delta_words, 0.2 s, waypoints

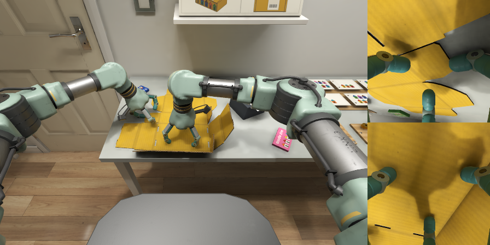R -3 514 404, 0 100 0, -19 0 -98, 90, tips 0 -53 147, 46 25 146, -46 28 146. L -140 516 522, 37 92 15, -93 36 9, 51, tips 0 35 134, 28 -16 134, -28 -16 134. Base. Head 0 47. Camera 530, 0 73 68, 100 0 0

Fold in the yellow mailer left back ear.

R right 2 down 21 near 2 tipaway 0 close 1t500500501i503503503m505497502 L right 13 up 19 away 1 tipright 1 close 2t500498500i500500500m500500500 B500500500 E500500
